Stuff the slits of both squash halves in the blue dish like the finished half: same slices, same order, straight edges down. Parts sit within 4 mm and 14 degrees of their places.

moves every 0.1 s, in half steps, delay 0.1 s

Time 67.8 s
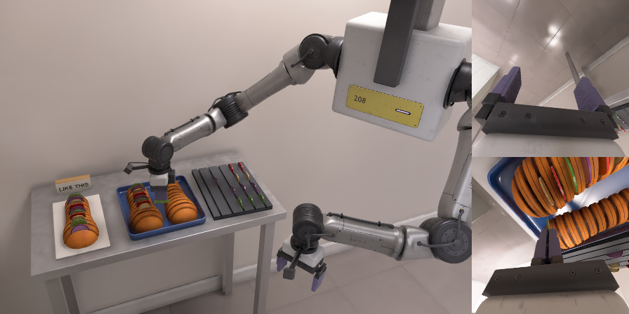C531 R440702516501600500480500598002e497648574 L548704439500600500421500562094e630662432

R449498481498458501500
R481508493500478500500
R495510497
hold
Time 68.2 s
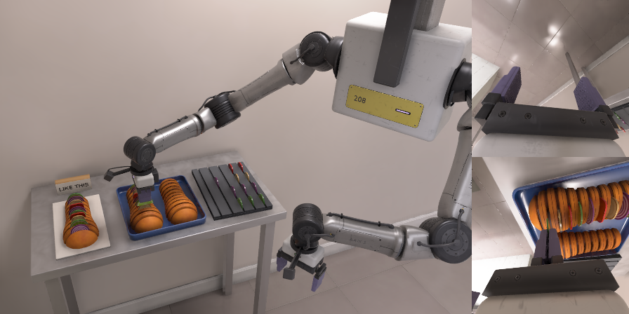C531 R433702514501600500461501592002e493645568 L548704439500600500421500562094e630662432

hold
hold
R502520499
R502538499500498500500
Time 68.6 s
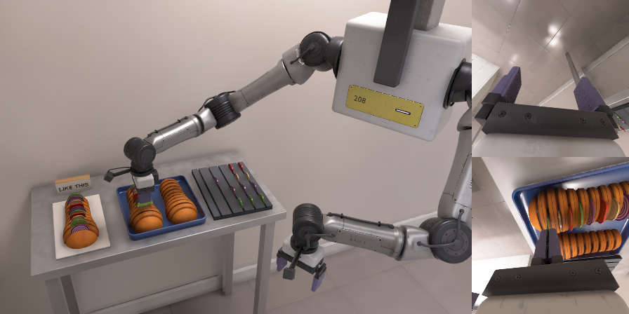C531 R433703514500600500461500592002e493646568 L548704439500600500421500562094e630662432

R502542499
R500532500501500502511
R498520501
R500512500500500500500
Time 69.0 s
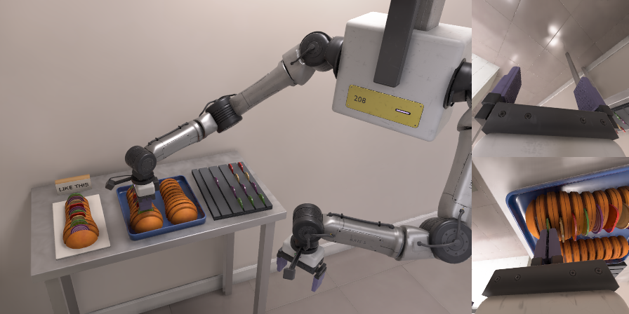C531 R433711514500600500461500592002e494648565 L548704439500600500421500562094e630662432

hold
hold
hold
hold
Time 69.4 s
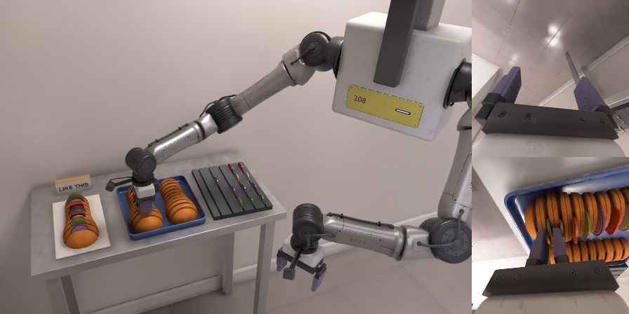C531 R433712514500600500461500592013e495648564 L548704439500600500421500562094e630662432

hold
hold
hold
R500498500
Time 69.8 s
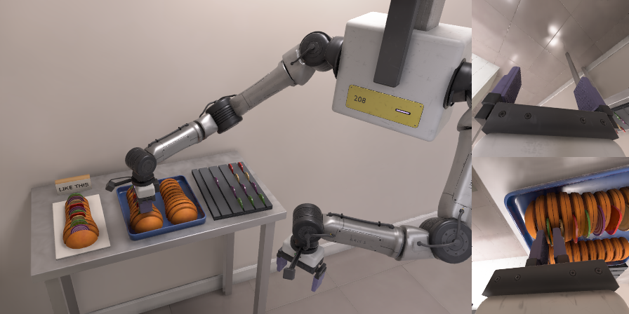C531 R433712514500600500461500592013e495648564 L548704439500600500421500562094e630662432

R500482500
R501466502500502500500
R511472512500512500500
R524490527500526500504
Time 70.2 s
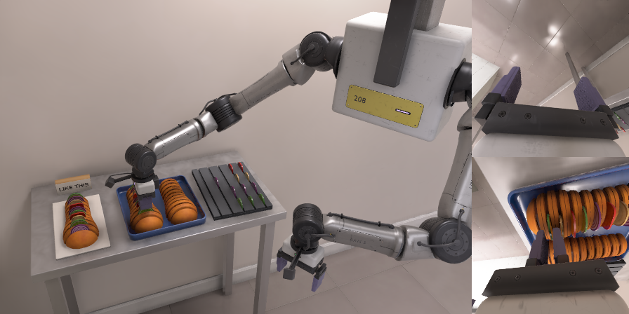C531 R433707514500600500462500593013e494647566 L548704439500600500421500562094e630662432

R549504550500542500500
R568508571500556500500
R578510583500564500500
R579508585500566500500
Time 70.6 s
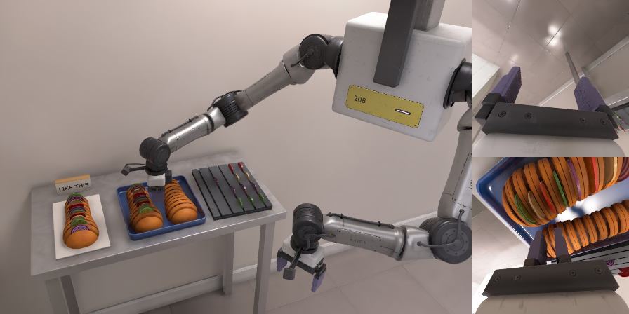C531 R444708526500600500494500600017e500650580 L548704439500600500421500562094e630662432

R579508585499566498500
R579508585499566498500
R579510585502564499500
R580510582502564499500
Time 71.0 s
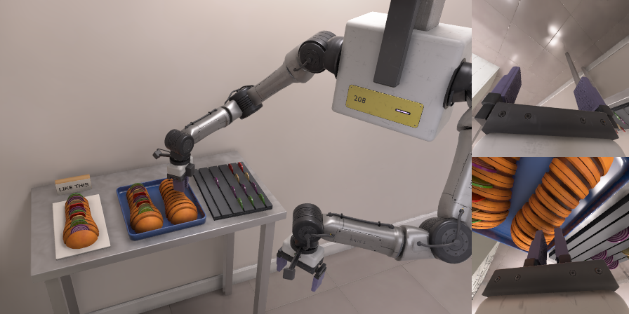C531 R461709543500600499540501591017e514651601 L548704439500600500421500562094e630662432

R580510582500566500500
R579508585500566500500
R581508586502566499500
R576508580502562499500
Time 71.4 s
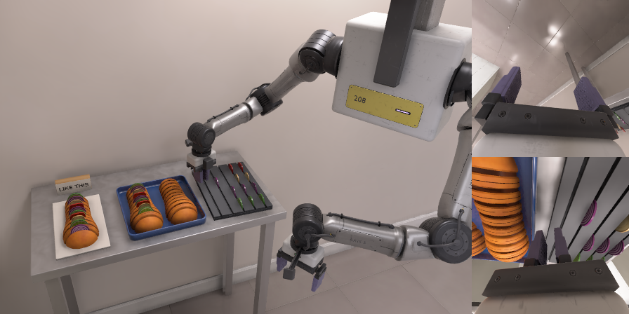C531 R478711561499600500578501563017e534653614 L548704439500600500421500562094e630662432

R558508561500550500500
R537506536500536500500
R516506515500518500500e524500506
R504506505
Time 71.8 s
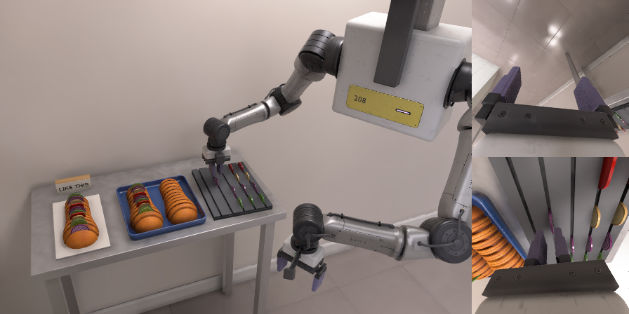C531 R489712572500600500594500534017e554655620 L548704439500600500421500562094e630662432

R498504501
hold
hold
hold
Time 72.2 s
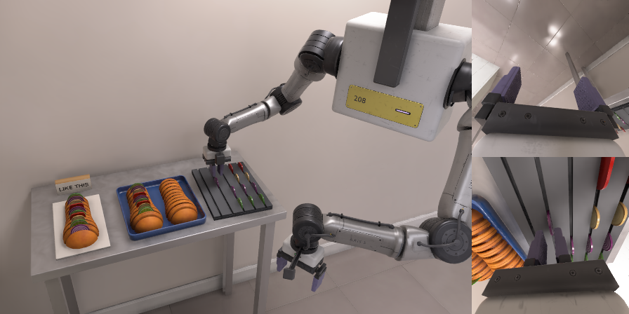C531 R489713572500600500594500534017e554655620 L548704439500600500421500562094e630662432

R502518499
R502534496500502500497
R502536496
R499526498500500500500
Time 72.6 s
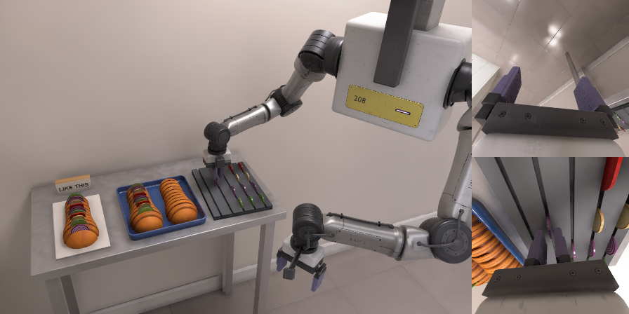C531 R489717571500600500594500533017e554656619 L548704439500600500421500562094e630662432

R498516501
R500510500500500500497
hold
R501500502500500500497
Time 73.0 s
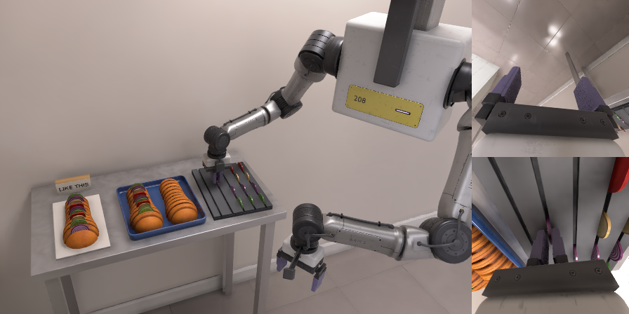C531 R489720571500600500594500534011e554657617 L548704439500600500421500562094e630662432

hold
R500500500500500500497
hold
hold
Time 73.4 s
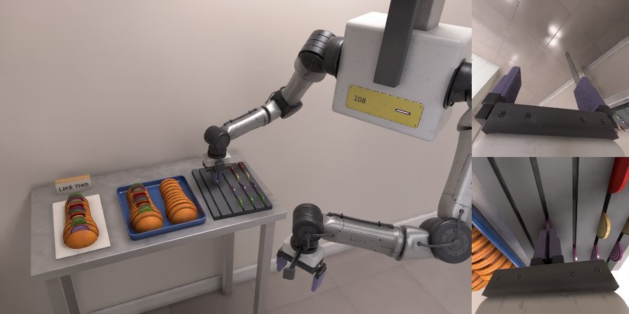C531 R489720571500600500594500534003e554657617 L548704439500600500421500562094e630662432

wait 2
R500498500500500500507
R500482500
R499464498500498500500
R489462488500488500500
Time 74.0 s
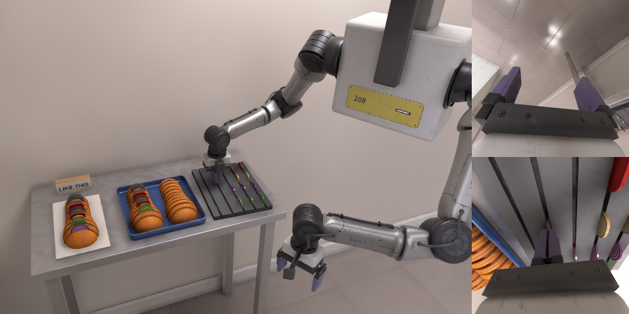C531 R489719571500600500594500534002e554657618 L548704439500600500421500562094e630662432

R476470473500476500500
R451474444500458500500
R433474423500442500500
R422474411500436500500
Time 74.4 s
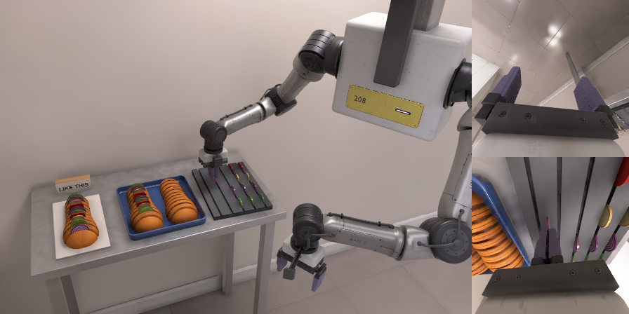C531 R484712566500600500587500549002e546655618 L548704439500600500421500562094e630662432

R422476408500436500500
R424480410500436500500
R424480410500434500500
R424480410497434500500
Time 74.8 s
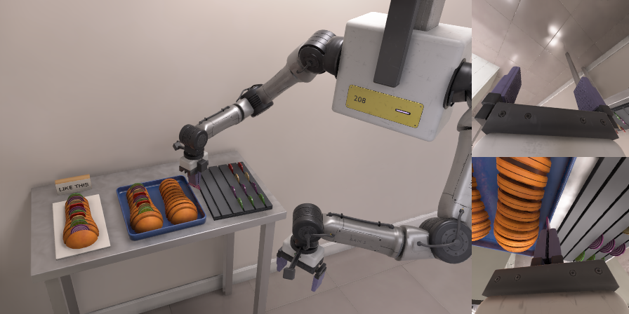C531 R466707545500600501551499586002e517652604 L548704439500600500421500562094e630662432

R424482410497436500500
R422484411500436500500
R424484410500436500500
R422484408498434501500
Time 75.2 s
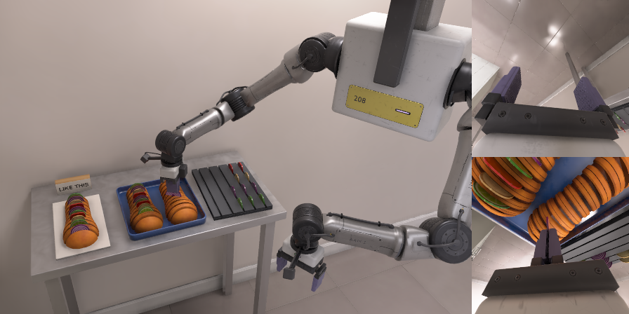C531 R452704529501600500512500599002e505650590 L548704439500600500421500562094e630662432

R428490414498436501500
R445498434500448503500
R465506457500464503500
R486510481500482500500
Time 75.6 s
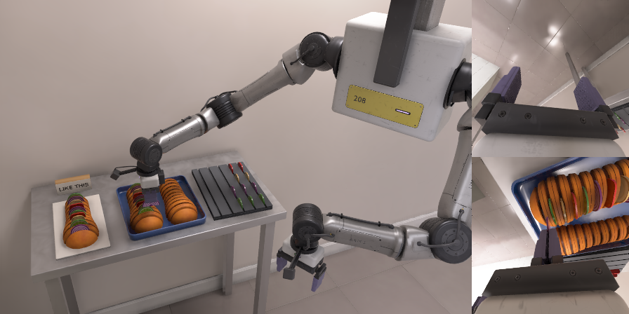C531 R436702511500600500466500594002e493646567 L548704439500600500421500562094e630662432

R498510494
R500506500
hold
R500500500
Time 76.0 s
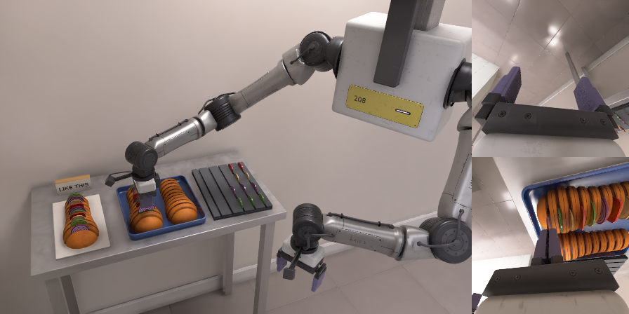C531 R435704509500600500461500592002e493646565 L548704439500600500421500562094e630662432

hold
R500504500
R500518500
R502534499
R502538499
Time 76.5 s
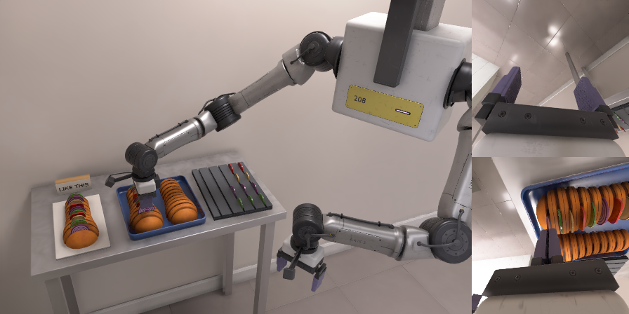C531 R435705509500600500461500592002e494647565 L548704439500600500421500562094e630662432

R503532500498500501510
R500520500
R498512501
hold
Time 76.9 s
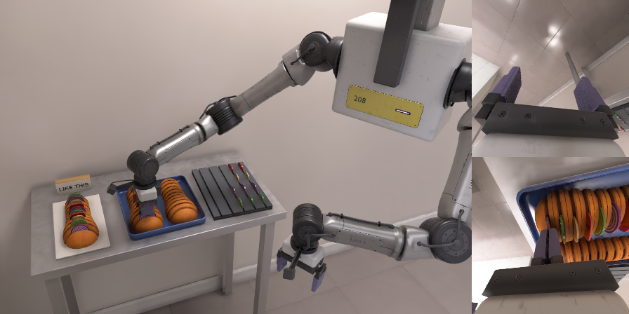C531 R435712509500600500461500592002e495649563 L548704439500600500421500562094e630662432

R500502500
hold
hold
hold
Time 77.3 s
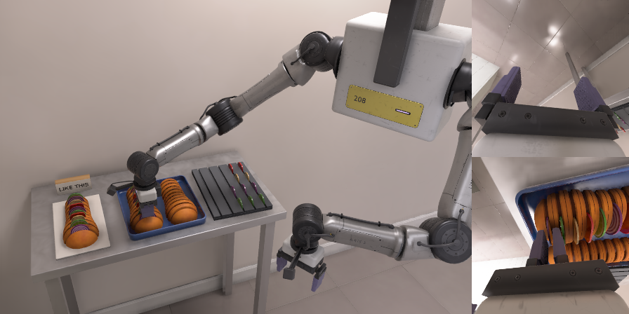C531 R435712509500600499461500592012e495649562 L548704439500600500421500562094e630662432

hold
hold
hold
hold
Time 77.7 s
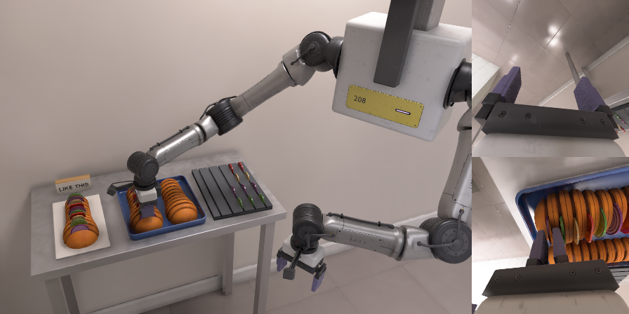C531 R435712509500600499461500592012e495649562 L548704439500600500421500562094e630662432

R500480500
R503464500
R514464507500512500500
R532480515502526499505
